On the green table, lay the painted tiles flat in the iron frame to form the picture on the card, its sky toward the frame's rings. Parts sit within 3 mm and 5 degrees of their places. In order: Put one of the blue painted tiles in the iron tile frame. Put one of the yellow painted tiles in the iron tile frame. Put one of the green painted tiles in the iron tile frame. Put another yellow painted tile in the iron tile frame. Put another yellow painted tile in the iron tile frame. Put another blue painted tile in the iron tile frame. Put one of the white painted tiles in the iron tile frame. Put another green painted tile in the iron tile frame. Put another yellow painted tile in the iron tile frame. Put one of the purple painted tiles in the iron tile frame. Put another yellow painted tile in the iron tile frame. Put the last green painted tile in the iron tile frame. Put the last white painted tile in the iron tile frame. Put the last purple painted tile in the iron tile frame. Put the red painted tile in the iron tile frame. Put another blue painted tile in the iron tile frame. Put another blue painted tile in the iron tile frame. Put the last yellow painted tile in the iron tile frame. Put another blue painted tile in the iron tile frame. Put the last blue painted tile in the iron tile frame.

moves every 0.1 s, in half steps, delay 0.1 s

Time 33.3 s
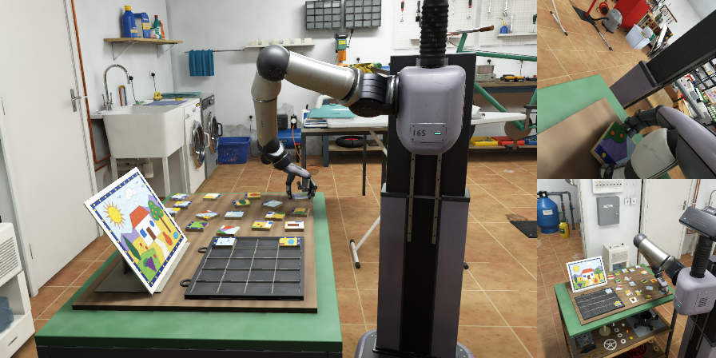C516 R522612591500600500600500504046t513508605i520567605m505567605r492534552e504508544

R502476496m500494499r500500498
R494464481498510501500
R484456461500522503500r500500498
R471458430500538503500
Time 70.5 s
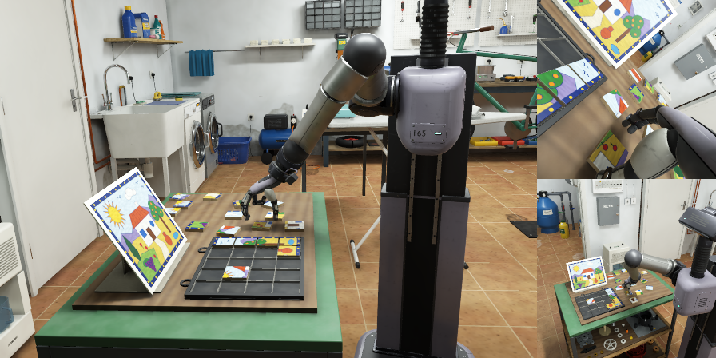C516 R492606532500600500402500519062t513502605i520577605m505577605r492534555e551505499

hold
R503498500
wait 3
R502500499
hold
R502500499
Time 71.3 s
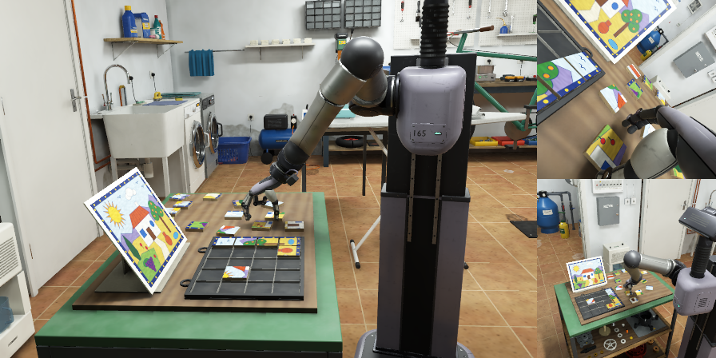C516 R492607533500600500402500519062t513502605i520577605m505577605r492534555e550506498

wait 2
R502512499
R503522500
R503526500
R503522500
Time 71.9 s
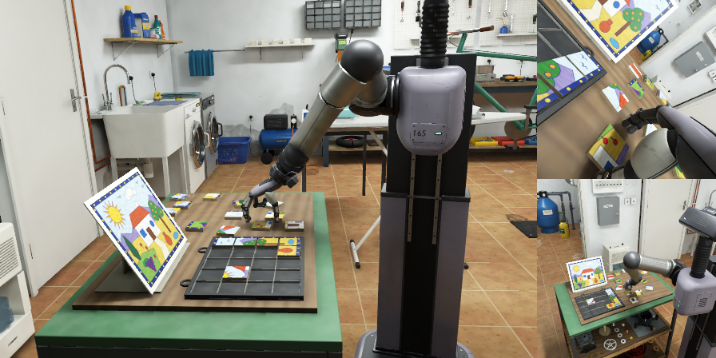C516 R492609533500600500402500519062t513502605i520577605m505577605r492534555e550508498

R501514502
hold
hold
hold
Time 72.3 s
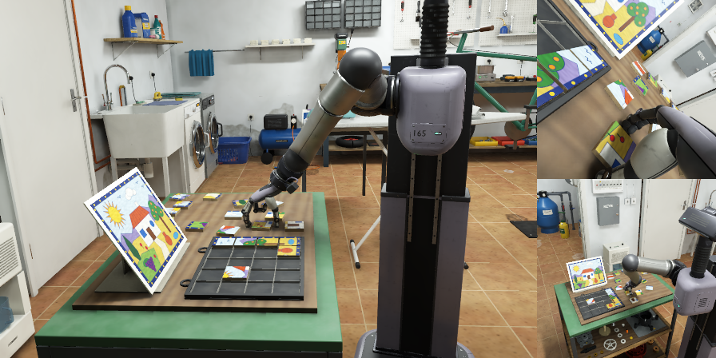C516 R492612533500600500402500519062t513502605i520577605m505577605r492534555e549512497

hold
Rt500507500i500492500m500492500
Rt500510500i500489500m500489500
Rt500510500
Rt500503500m500495500
Rt500500499i500499500m500499500
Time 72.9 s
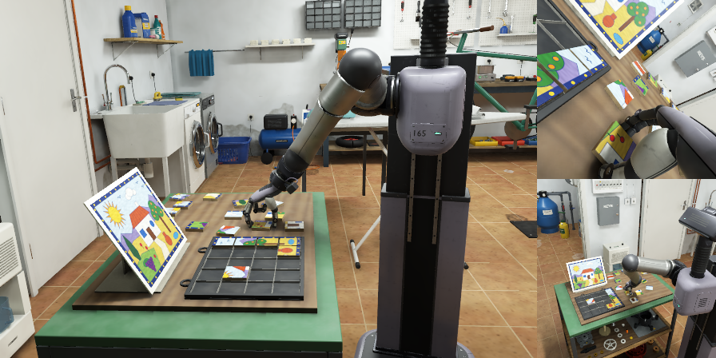C516 R492612533500600500402500519047t513508605i520568605m505568605r492534555e549512497

Rt500505500i499498500m500498500r500500499
Rt500511499i499496499m500496499r500500497
Ri499495499
Rt501512499i500493499m500493499
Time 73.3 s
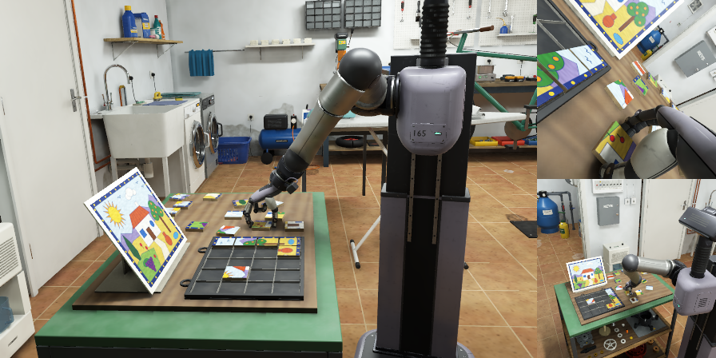C516 R492612533500600500402500519046t513509605i520568605m505568605r492534554e549512497

Rr500500498
R503492500i500493500r500500498
R503480500r500500498
R499468490500494500500r500500498
R496458474500484500500
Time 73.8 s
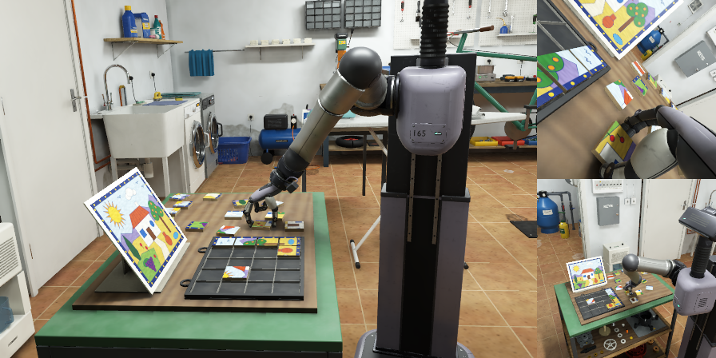C516 R492611533500600500402500519045t513509605i520567605m506567605r492534551e549511497

R491456450500470500500r500500498e519458513
R485460425500456500500e520462511
R491468407500444500500
R504478401500434500500r500501499
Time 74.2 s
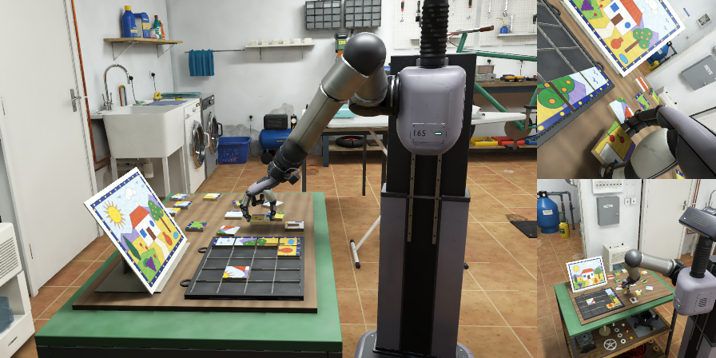C516 R491604526500600500400500504045t513509605i520567606m506567605r492534549e552504499

R516486399498426501500
R517492398498424501500
R515496395498422501500e503502497
R509498391500422500500r500501499e494504500
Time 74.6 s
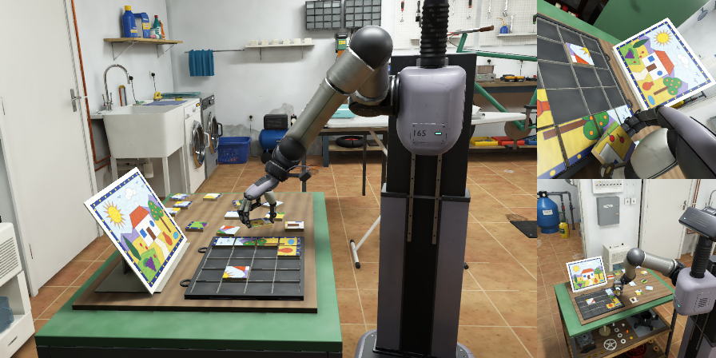C516 R491602509500600500407500464045t513509605i520567606m506567605r492535548e555501500

R507498388500422500500e484506500
R504498388499424498500e476506503
R502498387497424500500
R501498388497424500500
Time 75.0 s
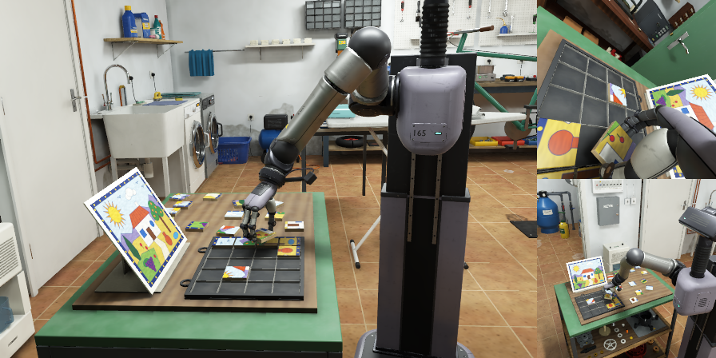C516 R492602490500600500433500426045t513509605i520567606m506567605r492536547e554502500

R502502392498426501500
R503512402498432501500
R503520418500444500500
R503526436500456500500
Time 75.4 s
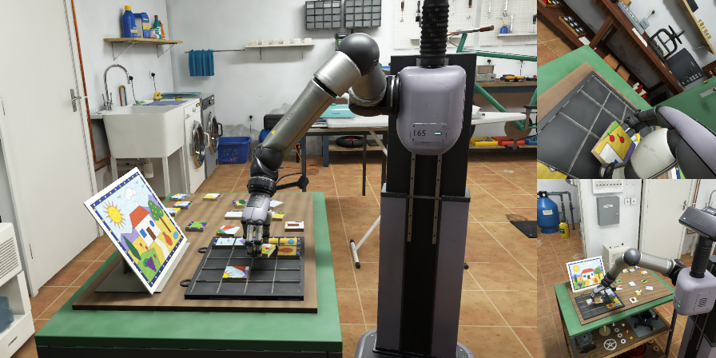C516 R492602471500600499470499404045t513509605i520567606m506567605r492536547e548505500

R503522458498470501500
hold
hold
hold
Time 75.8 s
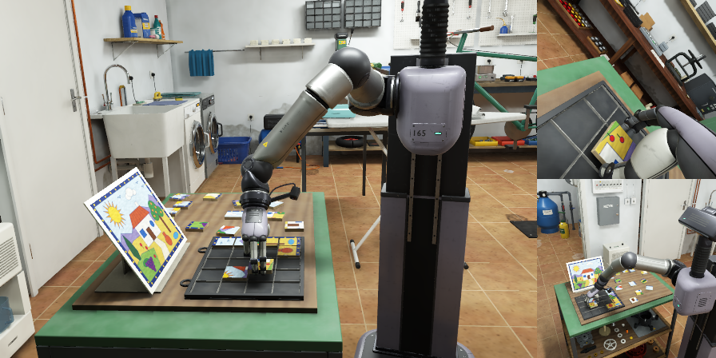C516 R492607462500600499491499400045t513509605i520567606m506567605r492536547e544512499

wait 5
R504496502
hold
hold
hold
R501506502
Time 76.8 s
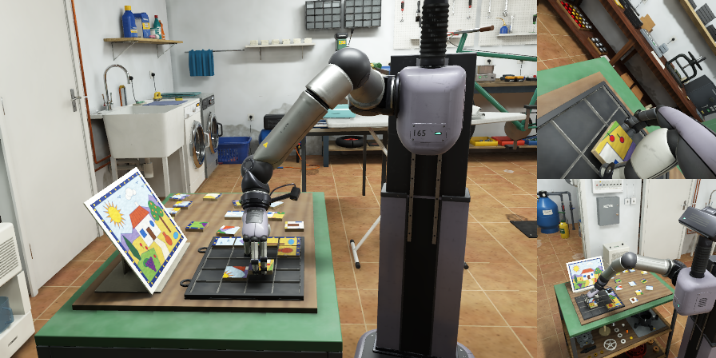C516 R493607462500600499491499400045t513509605i520567606m506567605r492536547e544512499

R503516500501500502500
R503520500
R503516500
hold
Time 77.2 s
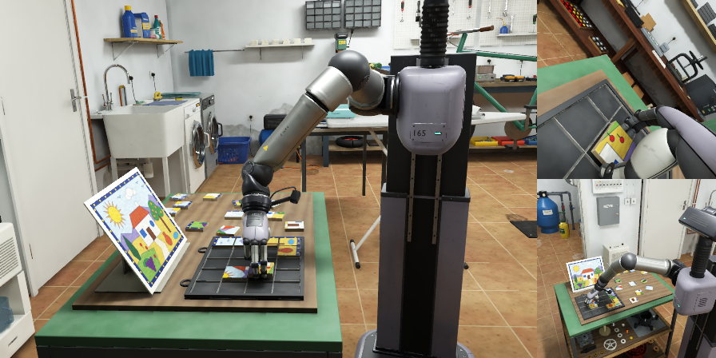C516 R493609462499600499491499400045t513509605i520567606m506567605r492536547e543513498

R501504502
hold
hold
hold
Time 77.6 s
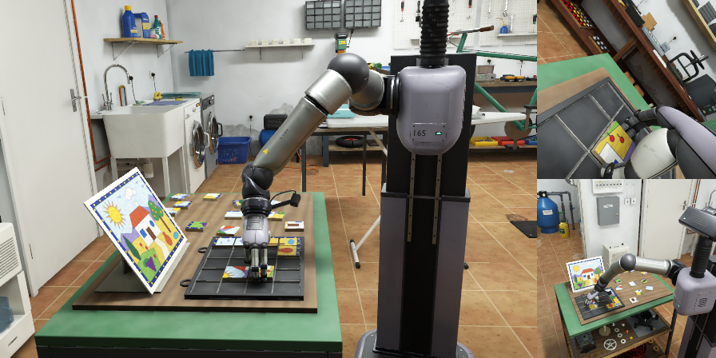C516 R493610462499600499491499400045t513509605i520567606m506567605r492536547e543514498

Rt500506500i500497500m500497500
Rt500501500i500499500m500499500
Rt500498500i500502500m500502500
Rt500497500i500503500m500503500
Rt500497500i500504500m500504500
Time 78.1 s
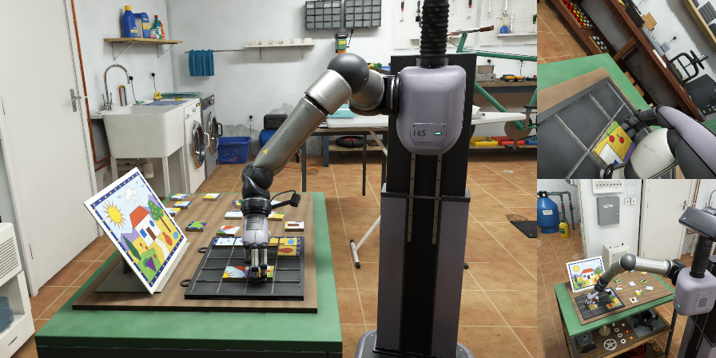C516 R492610462499600499491499400049t513507605i520568606m506569606r492536547e543514498

Rt500493500i500508500m500508500r500499502
Rt500495500r500499504
Rr500498505
Rr500499505
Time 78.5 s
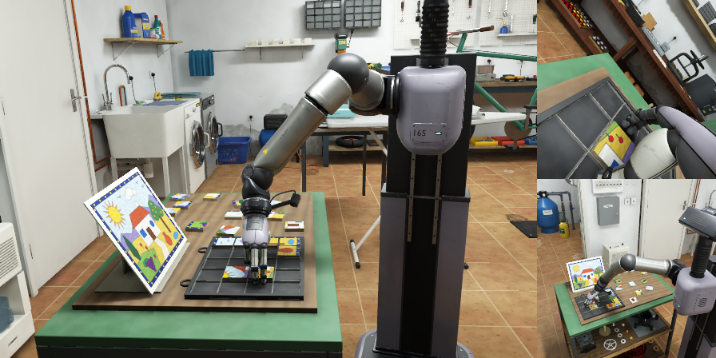C516 R492610462499600500491499400062t513502605i520576606m506576606r492535550e543514498

Rr500499504
Rr500500503
hold
R504488502r500500501
R504474502
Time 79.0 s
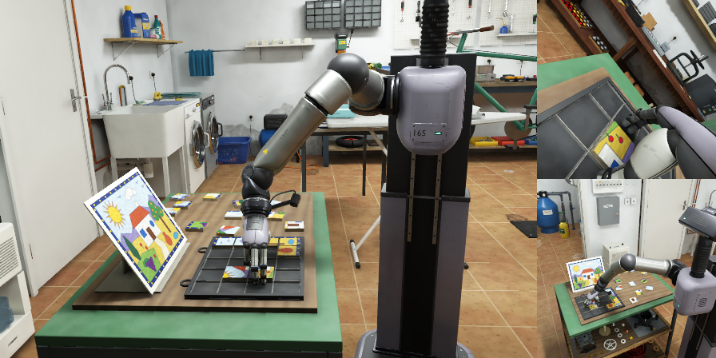C516 R492610462499600500491499400063t513501605i520577606m506577606r492534555e543514498

R496460511500506500500
R483454526501512502500
R467458550500522500500
R451470577500534500500
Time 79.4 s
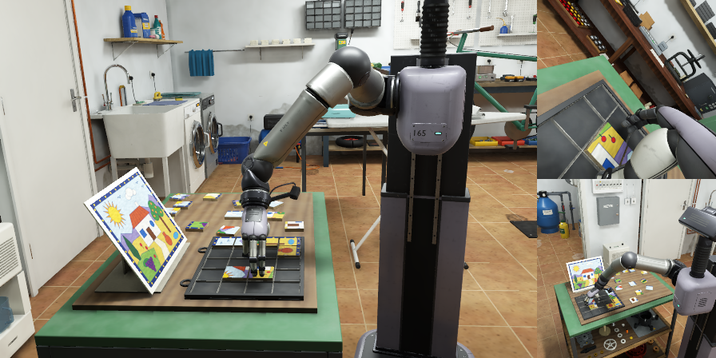C516 R492605464499600500489500401063t513501605i520577606m506577606r492534555e544510499

R440482602500544500500e476480518
R432490623500550500500e469484522
R431496634500554500500e460490524
R432498641500556500500e454492529
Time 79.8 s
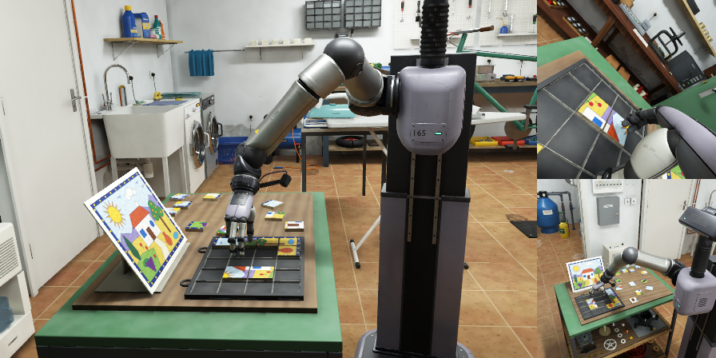C516 R482601479499600500466499406063t513501605i520577606m506577606r492534555e540506502

R432498644500558500500e451496532
R432498644500558500500e448500535
R427498642500558500500
R422498639500558500500
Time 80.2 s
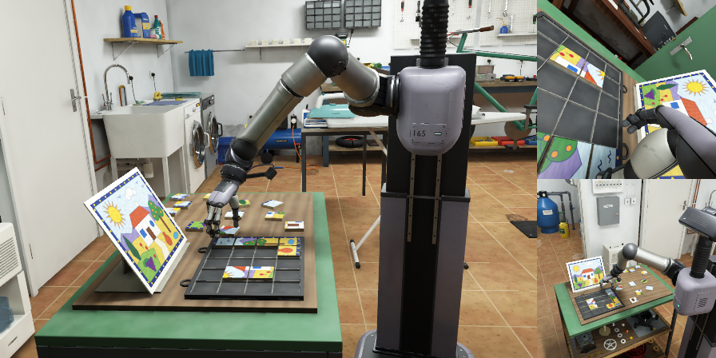C516 R470601503499600500437499422063t513501605i520577606m506577606r492534555e532505508

R415498634502558499500
R406498627502558499500
R397498616500558500500
R385500605501558502500
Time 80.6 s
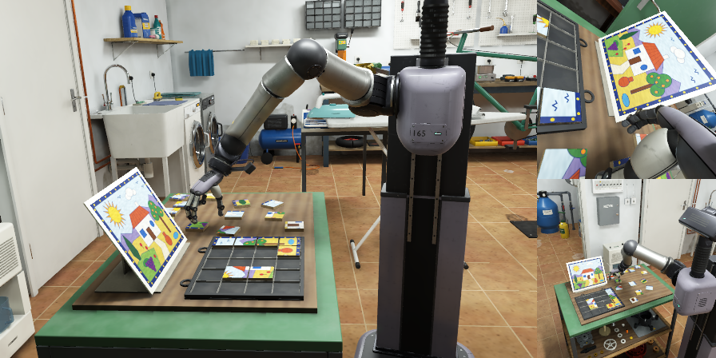C516 R455601526500600500414500448063t513501605i520577606m506577606r492534555e521506516

R379506589501554502500e439542561
R382516571501548502500
R397522549501540502500
R417524532500530503500
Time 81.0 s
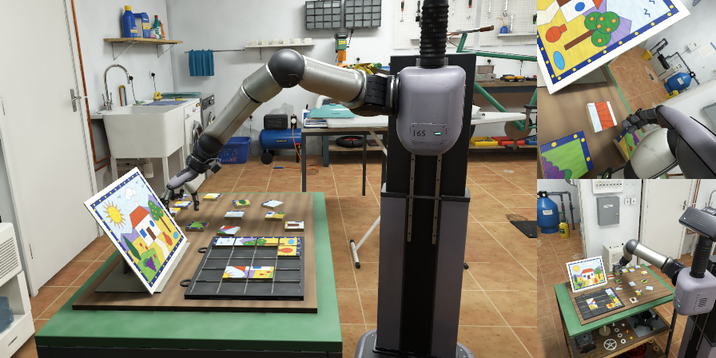C516 R435603543501600500402501478063t513501605i520577606m506577606r492534555e510512527

R443518517500520503500
R471510506
hold
hold
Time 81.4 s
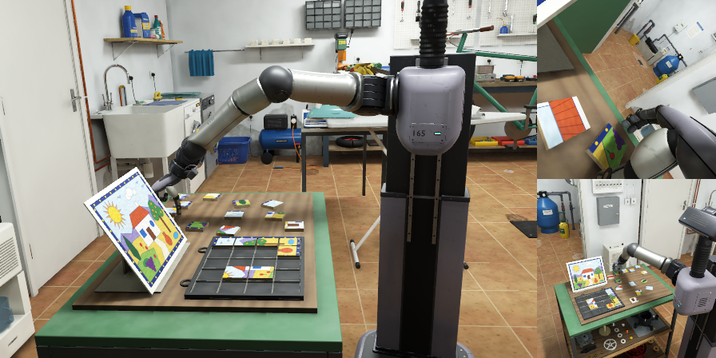C516 R423607547500600500400500492063t513501605i520577606m506577606r492534555e505521532

hold
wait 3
R502500499
hold
R502500499
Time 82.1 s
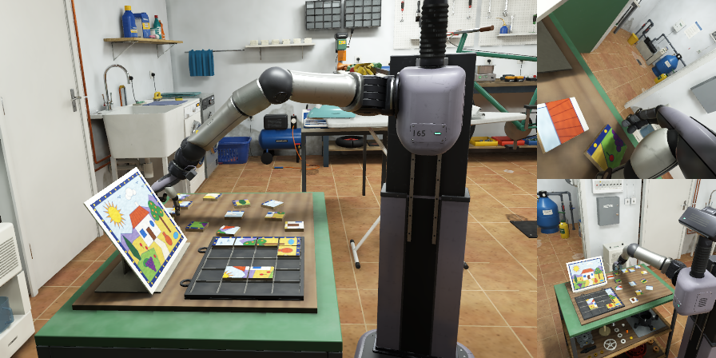C516 R423607547500600500400500493063t513501605i520577606m506577606r492534555e505521532

hold
hold
R503510500
R503520500
R503526500
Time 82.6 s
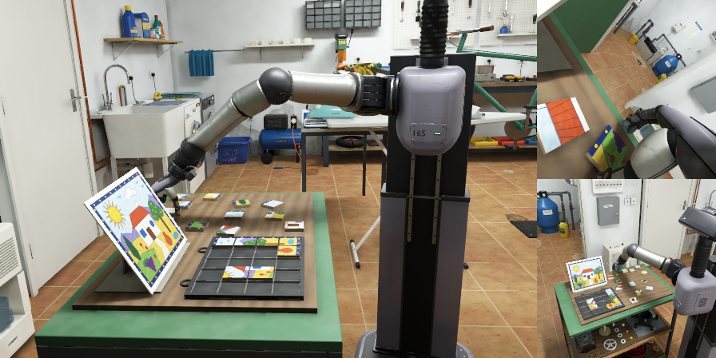C516 R423607547500600500400500493063t513501605i520577606m506577606r492534555e505522532

R503520500
R503512500
hold
hold
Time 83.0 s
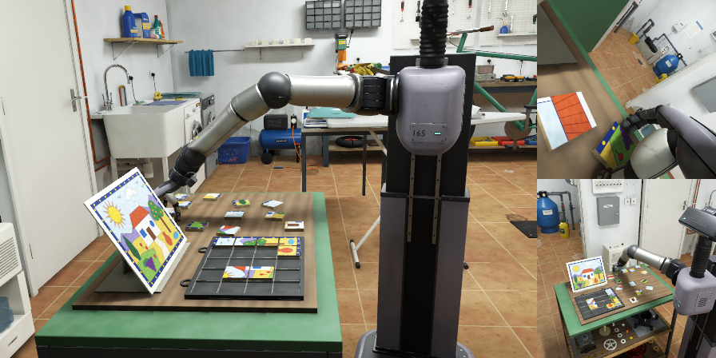C516 R423611547500600500400500493063t513501605i520577606m506577606r492534555e504524533

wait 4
R501496502
hold
hold
hold
R503498500t500503500i499497500m499496500
Rt500511500i499489500m499489500
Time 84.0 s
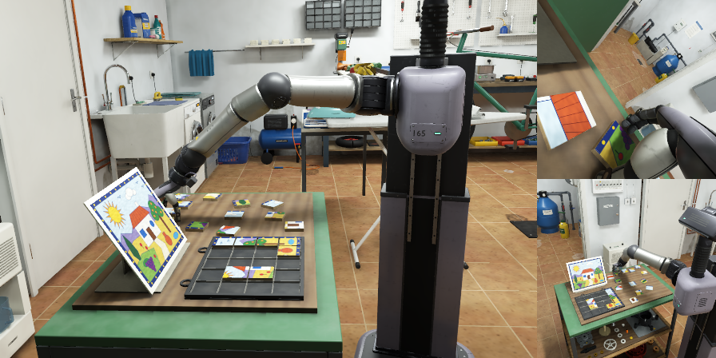C516 R423611547500600500400500493063t513501605i520577606m506577606r492534555e504524533

hold
Rt500509500i500497500m500495500
Rt500499500i500501500
Rt500503500i500499500m500498499
Rt500507499i500495499m500495498r500500498
Rt500511499i500494499m500494498
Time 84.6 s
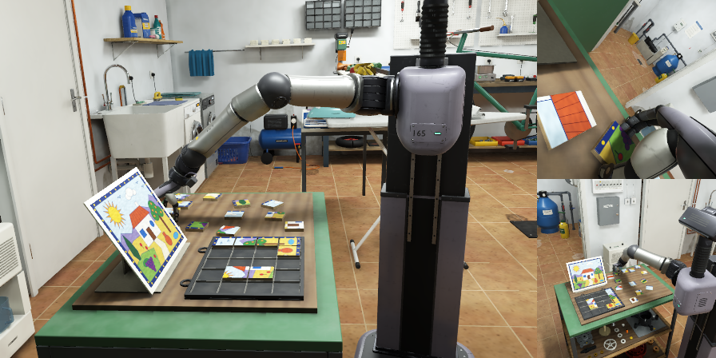C516 R423612547500600500400500493048t513508605i520569606m505569605r492534555e504524533

Rr500500497
Rt501512499i500494500m500493500
R503496500r500500498
R503486500m500493499r500500498
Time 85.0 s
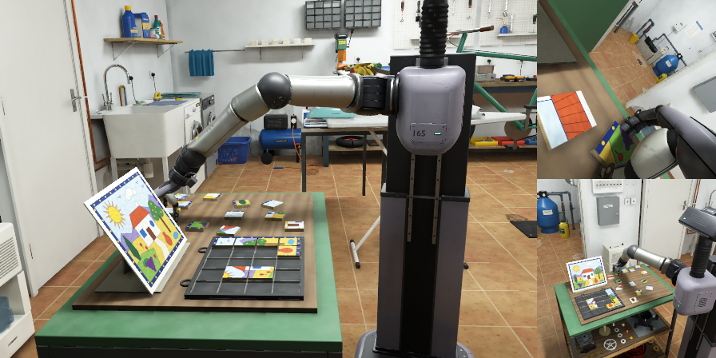C516 R423612547500600500400500493046t513509605i520567605m505567605r492534552e504524533

R506474500500498500500r500500498
R522462494500494500500
R545456488500488500500r500500498
R574458476500478500500
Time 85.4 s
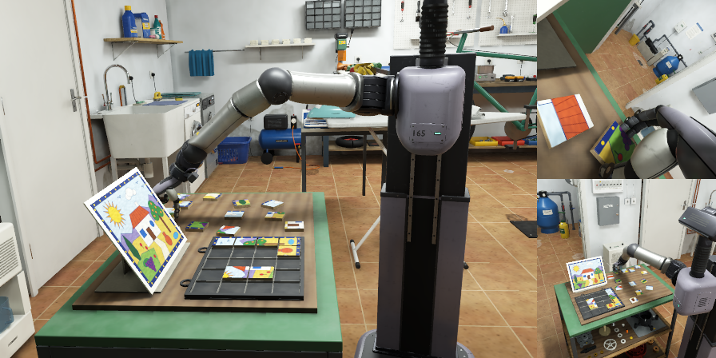C516 R425608547500600500400500491045t513509605i520567606m505567605r492534550e505522532

R599464465500470500500
R617474449500462500500r500501499e554444443
R627482435501456502500
R629490420501450502500
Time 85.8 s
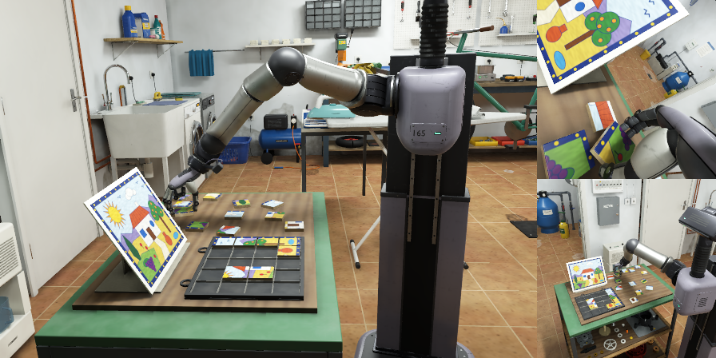C516 R441602540500600500404500473045t513509605i520567606m505567605r492534548e512510526

R624494408500448500500t500513499r500501499
R618498398499448498500
R610500389499448498500
R603500381499446498500e569492448
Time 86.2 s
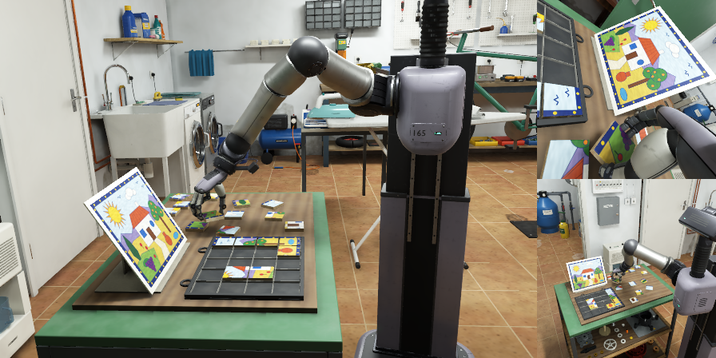C516 R461601524499600500416499446045t513509605i520567606m505567605r492535547e523505515

R595500375500446500500e570492453
R590500372500446500500e568494459
R586498370500448500500e563494466
R583498370499448498500e560496472
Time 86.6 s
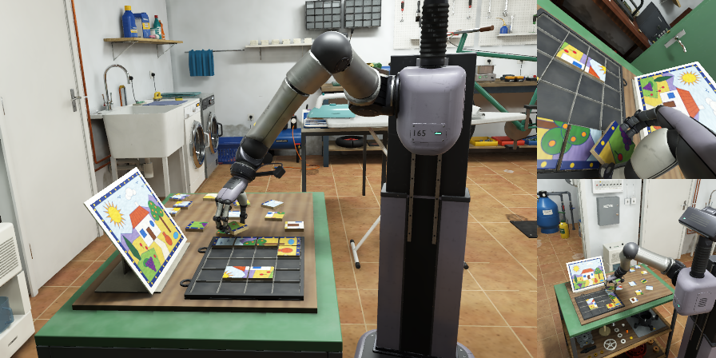C516 R477601503499600500437499422045t513509605i520567606m505567605r492535547e535503507

R583498370499448498500e557500474
R584498371500448500500
R586500373500448500500
R583508385500452500500
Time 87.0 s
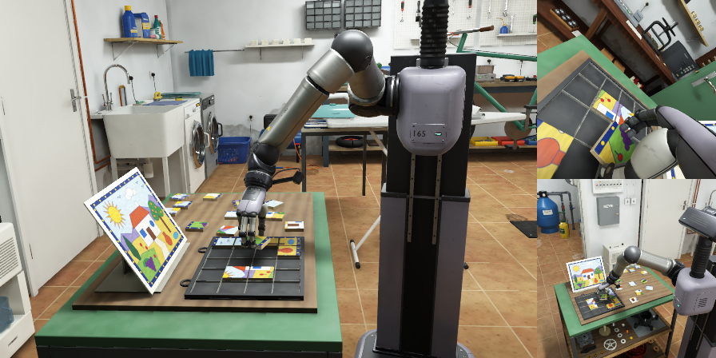C516 R491601480499600500463499407045t513509605i520567606m505567605r492535547e545503502

R578518401499458498500
R565524422499466498500
R549524444499474498500
R531516468
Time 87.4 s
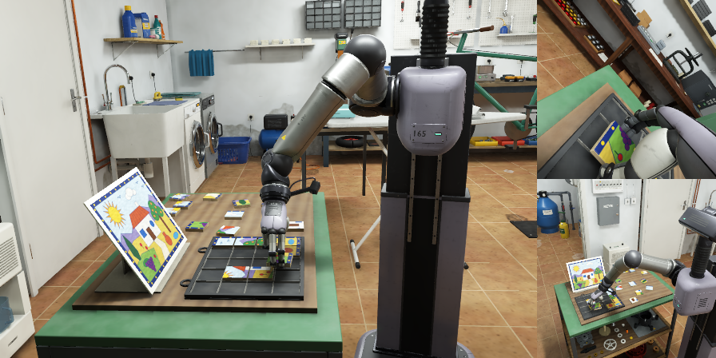C516 R503605464500600499487499401045t513509605i520567606m505567605r492535547e552505499

R515508487
hold
hold
hold
R503508500500498503500
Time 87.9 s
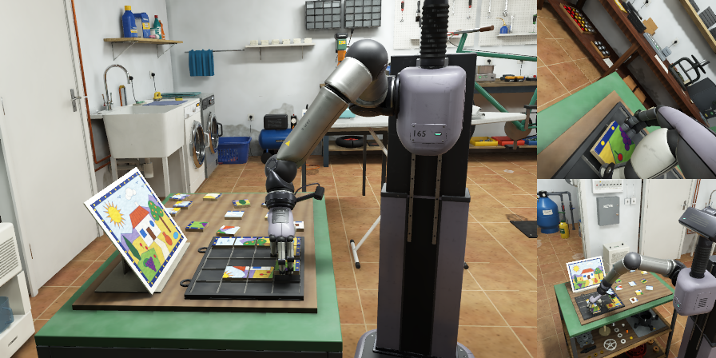C516 R506607461500600499491499400045t513509605i520567606m505567605r492535547e552508497

R502518499504498505500
R502522499
R502518499
hold
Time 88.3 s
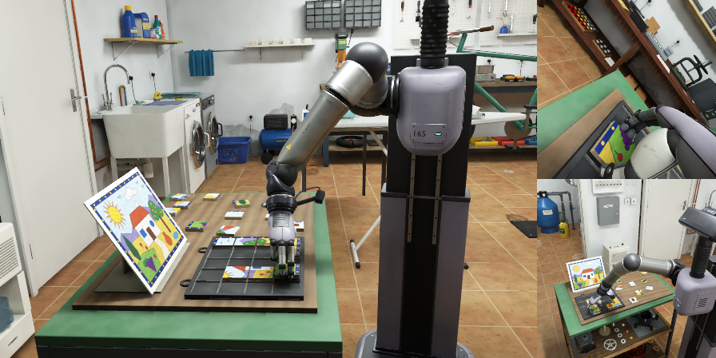C516 R506609461499600501492501400045t513509605i520567606m505567605r492535547e552509497

hold
hold
Rt501509499i499496499m500496499r500501500
Rt500503500i500499500m500498500r500501500
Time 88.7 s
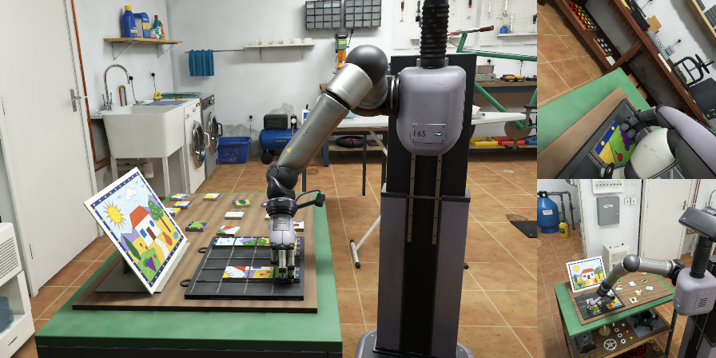C516 R506610461498600501492501400045t513509605i520567606m505567605r492535547e552510496

Rt500499500i500501500m500501500r500499500
Rt500498500i500502500m500502500r500499500
Rt500497500i500503500m500504500
Rt500496500i500505500m500504500
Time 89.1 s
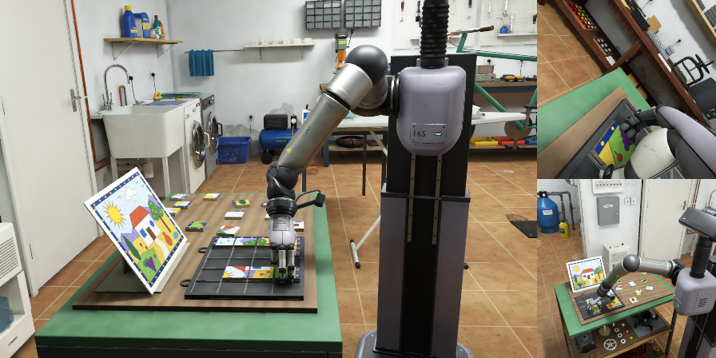C516 R506610461498600501492501400049t513506605i520569605m505568605r492535547e552510496

Rt500493500i500508500m500508500r500499504
Rt500496500
Rr500498505
Rr500500505
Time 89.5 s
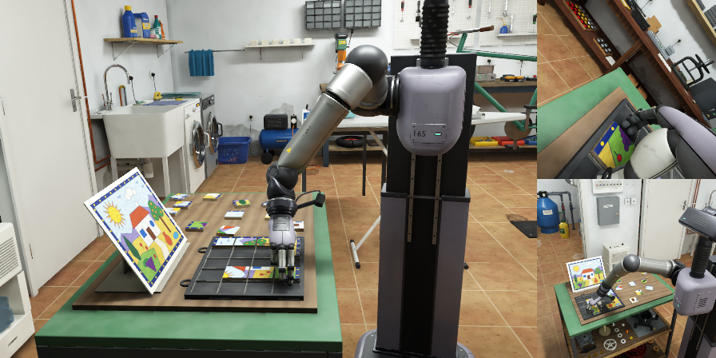C516 R506610461498600501492501400062t513501605i520576605m505576605r492534551e552510496

hold
hold
R501496502
R501484502
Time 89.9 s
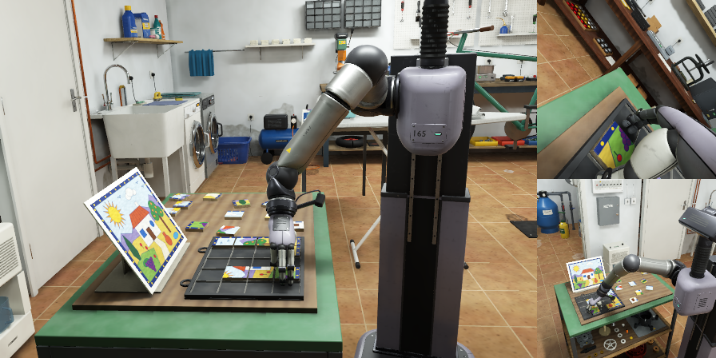C516 R506610461498600501492501400063t513501605i520577605m505577605r492534555e552510496

R501468504
R501456520
R501454541500502500500e515462511
R501462571
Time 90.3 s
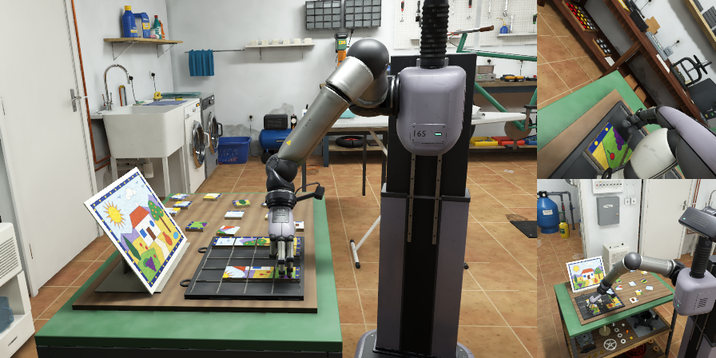C516 R506605462498600501492501400063t513501605i520577605m505577605r492534555e553507497

R499474596500504500500
R494486619500506500500
R493494633500506500500
R494498640499506498500
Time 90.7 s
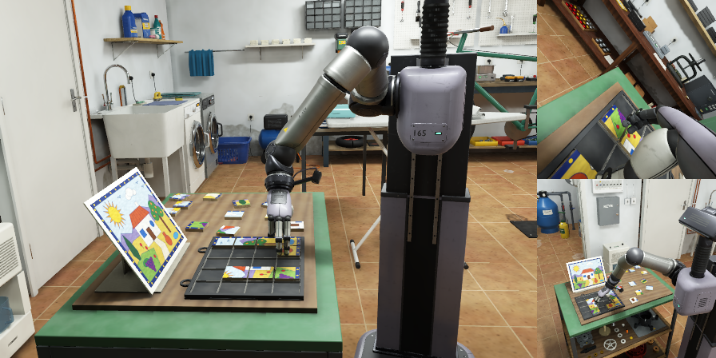C516 R505601479498600501489500401063t513501605i520577605m505577605r492534555e553501500

R495498644499506498500e452496518
R495498644500506500500
R493500644502506499500
R488500642502506499500
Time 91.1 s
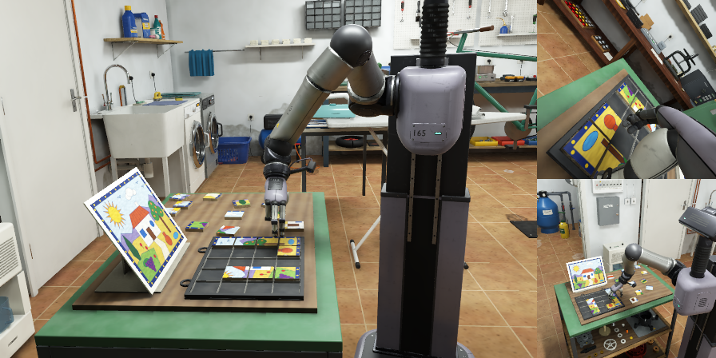C516 R504601503499600500486500401063t513501605i520577605m505577605r492534555e545500503

R486500642502508499500
R484500643500508500500
R487504641500506500500
R495512631500506500500
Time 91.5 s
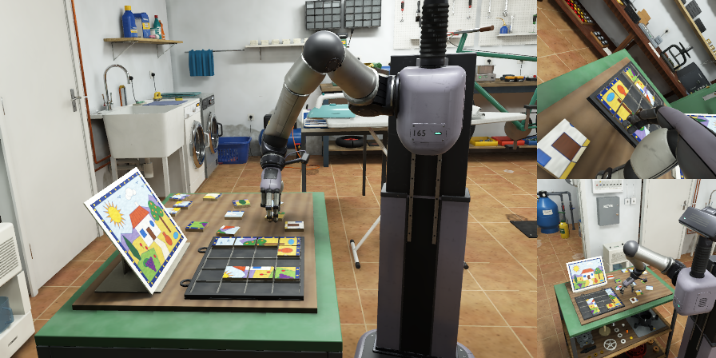C516 R501601528499600500482500402063t513501605i520577605m505577605r492534555e531502509

R503520616502506499500
R508526591
R508526567
R506518540500502500500
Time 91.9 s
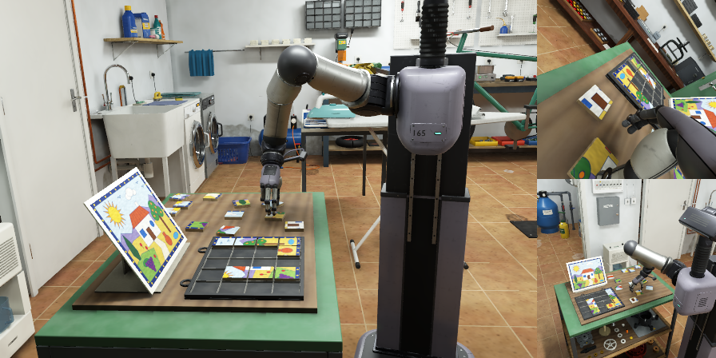C516 R501605547500600500479500402063t513501605i520577605m505577605r492534555e517509519

hold
hold
hold
hold
hold
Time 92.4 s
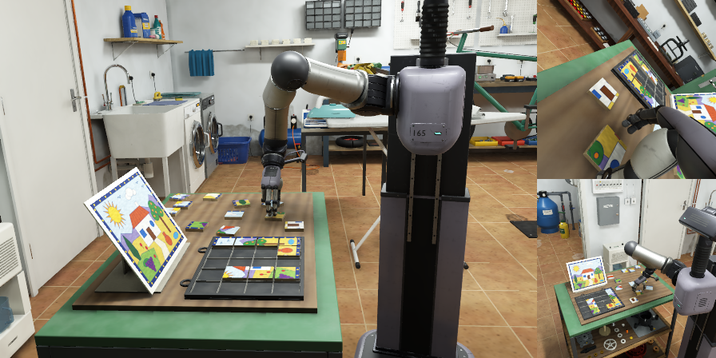C516 R501607550500600500478500402063t513501605i520577605m505577605r492534555e513512522

hold
hold
R502500499
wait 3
R500510500500498500500
R500522503
R500526503
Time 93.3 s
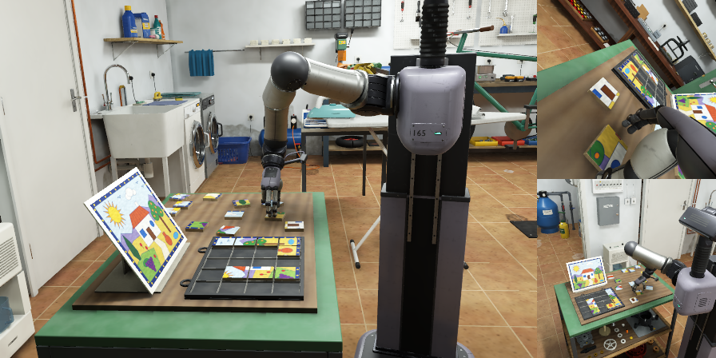C516 R501608550500600500479500402063t513501605i520577605m505577605r492534555e513513522

R501522502
hold
hold
hold
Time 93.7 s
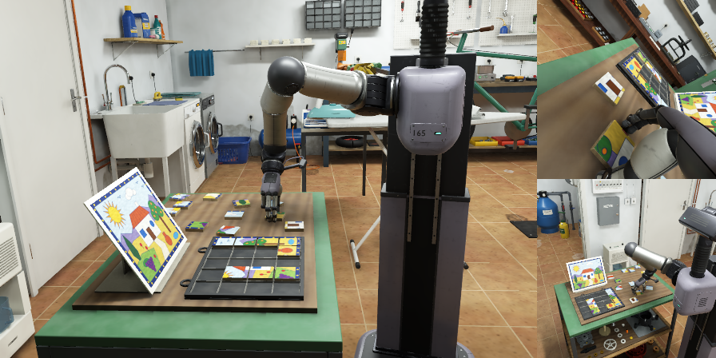C516 R501612551500600500479500402063t513501605i520577605m505577605r492534555e511515524

R502500499
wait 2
Rt500508500i500492500m500492500
Rt500511500i500489500m500489500
Rt500508500i500494500m500493500
Rt500504500
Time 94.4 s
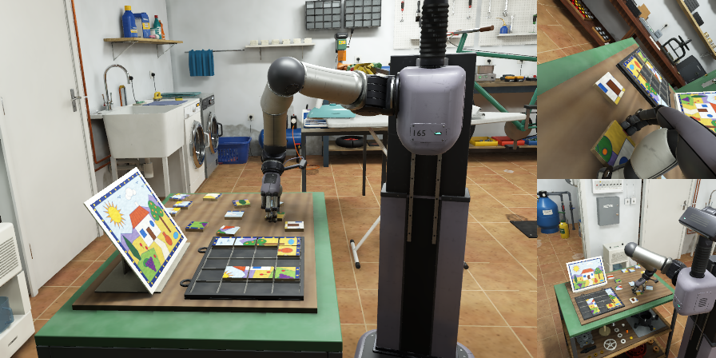C516 R501612550500600500479500402051t513507605i520571606m505571605r492534555e511515524

Rt500508499i500498499m500498499r500500498
Rt500511499i499496500m500496499
Rm500495499r500500498
Rt500511499i499493500m500492499r500500498
R503492500r500500498
